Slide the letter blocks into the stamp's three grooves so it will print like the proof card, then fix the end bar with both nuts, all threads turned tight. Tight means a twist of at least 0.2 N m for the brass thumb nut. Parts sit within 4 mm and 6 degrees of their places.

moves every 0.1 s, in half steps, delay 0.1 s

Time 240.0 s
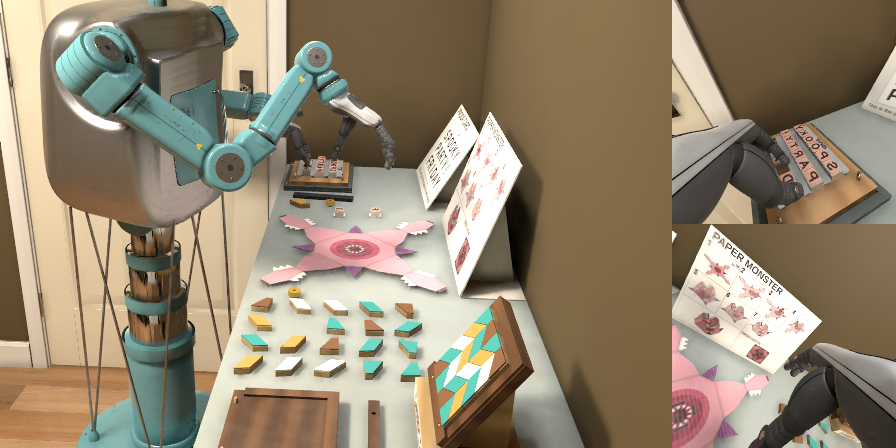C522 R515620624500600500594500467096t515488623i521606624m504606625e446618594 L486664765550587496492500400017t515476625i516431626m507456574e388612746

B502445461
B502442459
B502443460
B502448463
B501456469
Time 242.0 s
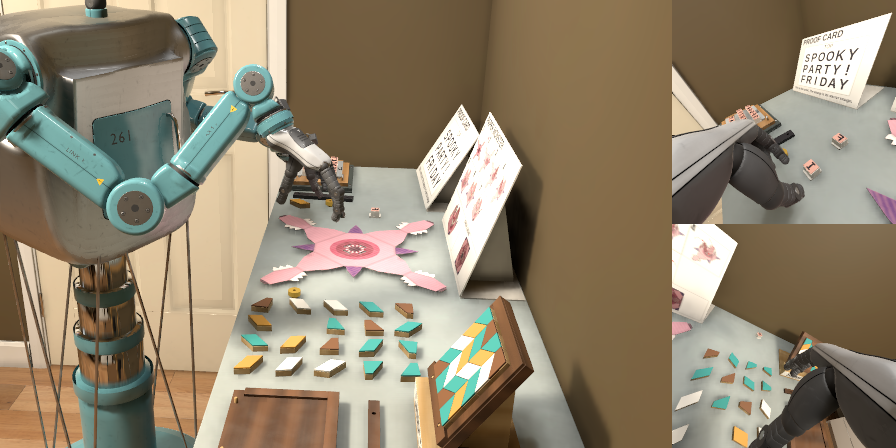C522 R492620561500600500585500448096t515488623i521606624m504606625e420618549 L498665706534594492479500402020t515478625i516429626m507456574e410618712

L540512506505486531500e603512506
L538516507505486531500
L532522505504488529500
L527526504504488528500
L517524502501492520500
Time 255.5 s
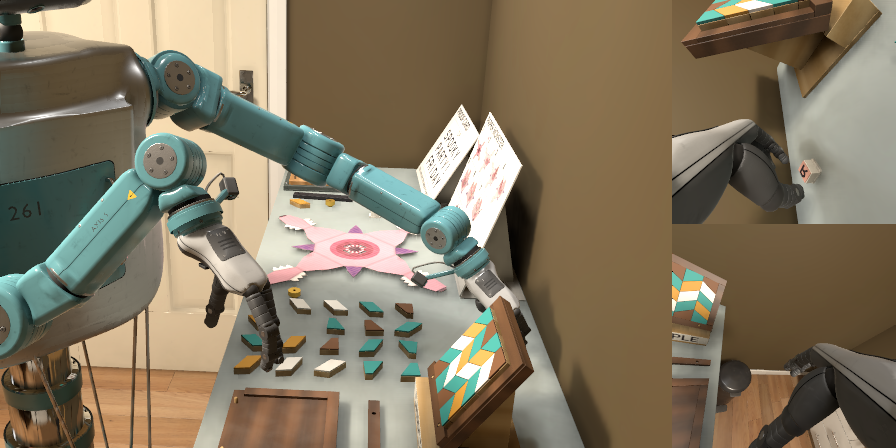C522 R474620449500600500571500429096t515488623i521606624m504606625e402618455 L581673540545587522455500589021t515478624i515429625m506456574e492606585

hold
L498500501500500500500
L499500503
L501500502
hold
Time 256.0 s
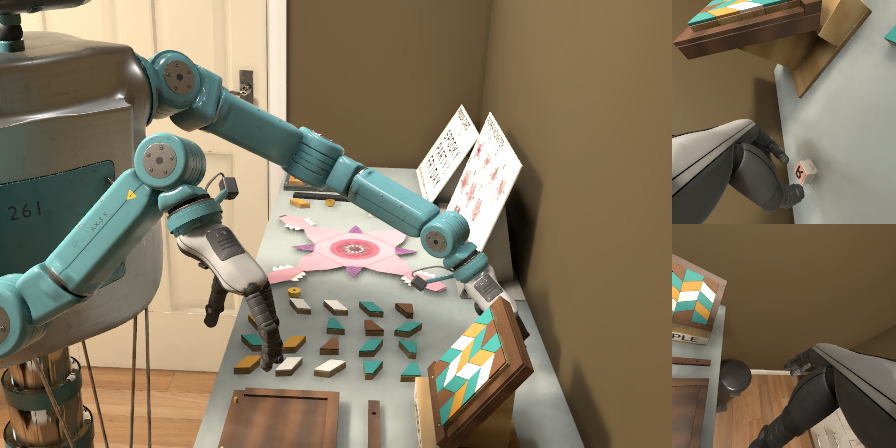C522 R474620449500600500571500429096t515488623i521606624m504606625e402618455 L581674541545587522456500590021t515478624i515429625m506456574e492606585

hold
hold
L502514499
L503526496t500497500i499502500
L503530496500498500500t500492500i499507500
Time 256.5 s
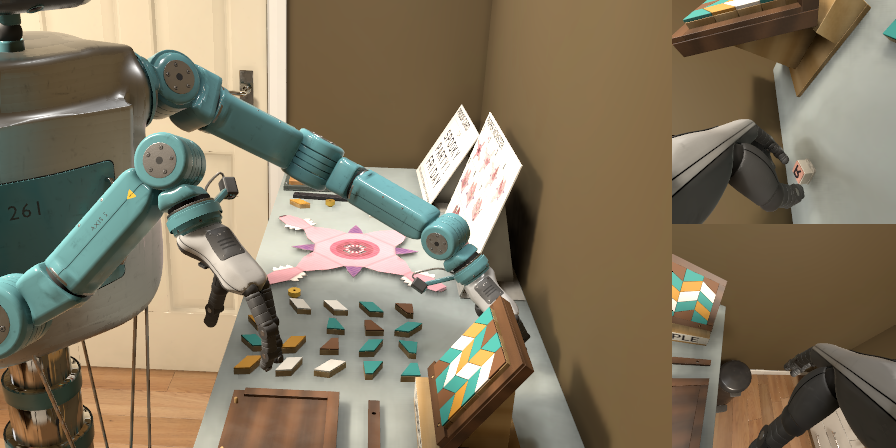C522 R474620449500600500571500429096t515488623i521606624m504606625e402618455 L581677540545587522456500590020t515478624i515429625m506456574e492608583

L502524499t500497500i500504500
Lt501495499i501505499m500500499
L500504500t500499500i500502500m499500500
Lt500497500i500503500
Lt500501500i500499500m500500501
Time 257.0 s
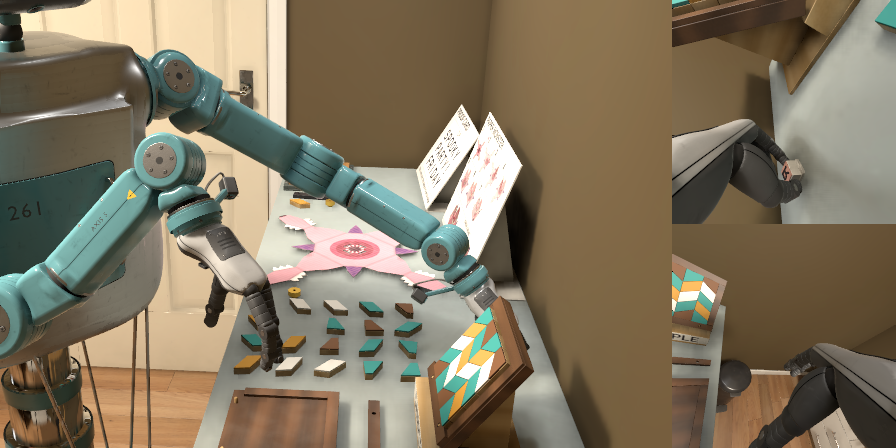C522 R474620449500600500571500429096t515488623i521606624m504606625e402618455 L582680540545587522455500589012t515472624i515434625m506456574e492609581

Lt501495499i501505499m500500499
Lt501489497i501511497m500500497
Lt501486496i502513496
Lm500500497
L500498500t501486496i502513496m500500497
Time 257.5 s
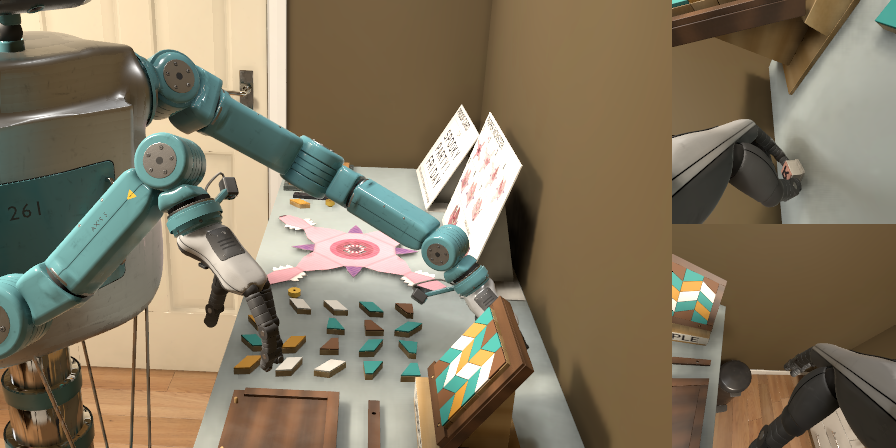C522 R474620449500600500571500429096t515488623i521606624m504606625e402618455 L582680540545587522455500589009t515470623i516436625m506456571e492609581

L500486500m500500497
L498470501500502500500m500500497
L497446504500506500500
L490430507500514500500m500500497
L466436530500524500500
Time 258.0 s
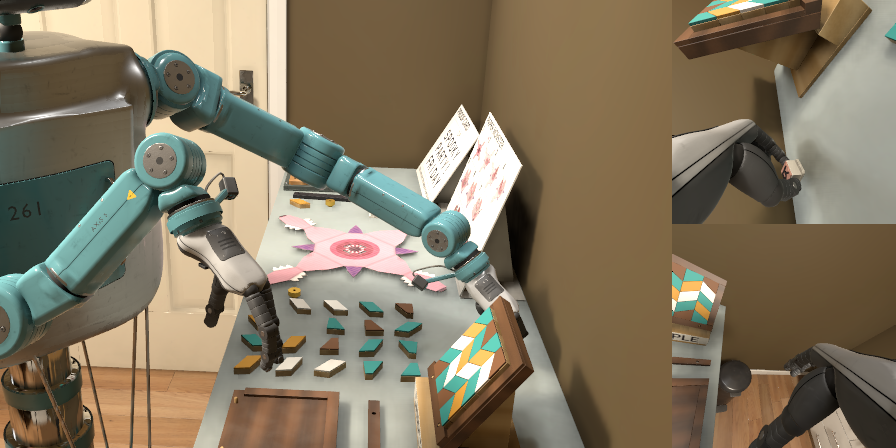C522 R474620449500600500571500429096t515488623i521606624m504606625e402618455 L581669541546586520459500591009t515470624i516436625m506456566e492604588

L439454551500530500500m500500497
L433476557498530501500
L440494548499526503500
L447502545501522502500m500499499
L454502541500520500500
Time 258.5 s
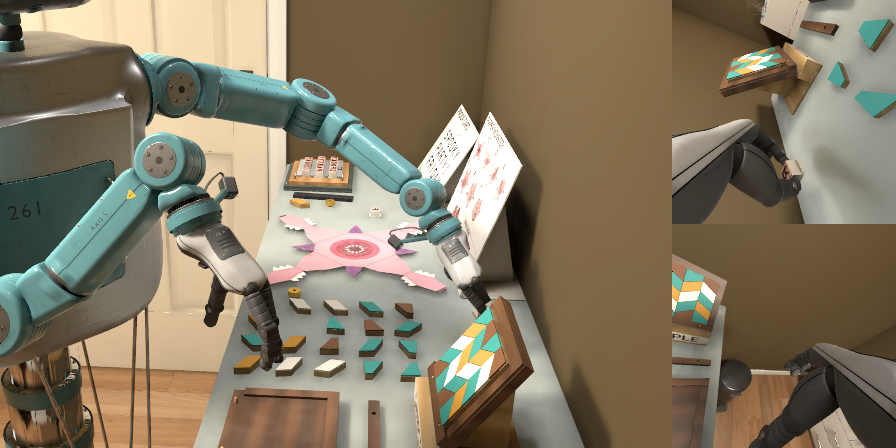C522 R474620449500600500571500429096t515488623i521606624m504606625e402618455 L566663553549586509482500598009t515470624i516436625m506456563e488586607

L462500534500516500500
L469502526498514501500e484482520
L468502524499514503500e478498523
L470500528501512502500e468512529
L461502537501516502500e451528535
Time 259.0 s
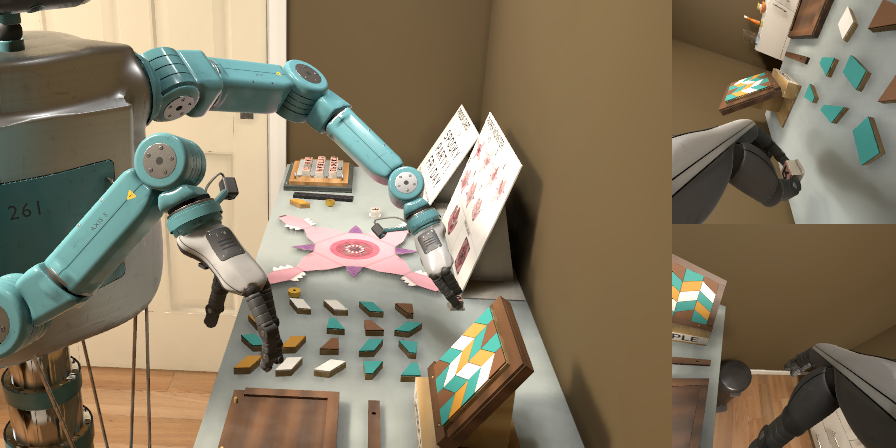C522 R474620449500600500571500429096t515488623i521606624m504606625e402618455 L556664560550587502496500600009t515470624i516436625m506455563e482583614

L442500552500524500500e426540544
L423500569500532500500e412540547
L416500577500536500500e410540539
L415502575500536500500e413542529
L416504572500536500500e416544518
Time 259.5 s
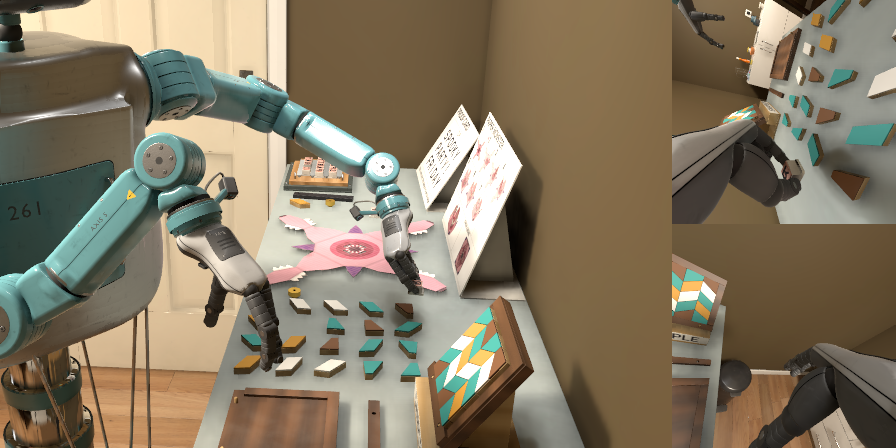C522 R474620449500600500571500429096t515488623i521606624m504606625e402618455 L537663577549587488524500597009t515470624i516436625m506455563e460593624

L415504571500536500500e428540509
L419502569500534500500e439532505
L428502561501530502500e451524501
L449504544501520502500e468516499
L470502525501510502500e480514497
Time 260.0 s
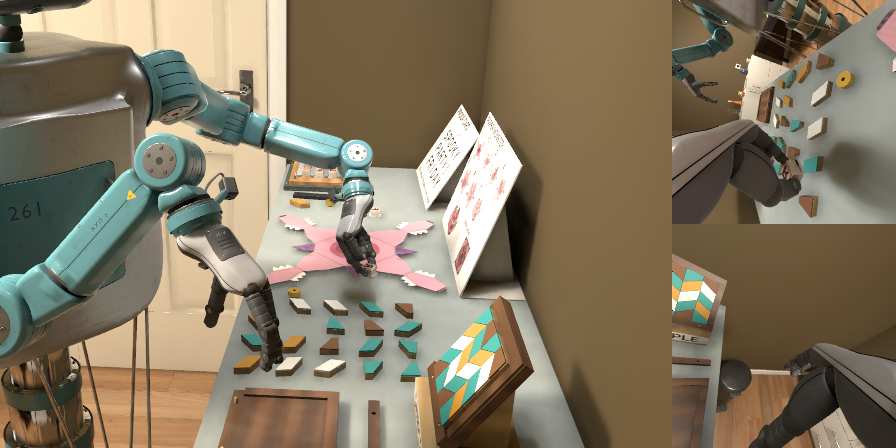C522 R474620449500600500571500429096t515488623i521606624m504606625e402618455 L518664593544586476549500587009t515470624i516436625m506455563e445601626

L485502510501504502500e488514495
L495502503e497512495
Le501506497
hold
hold
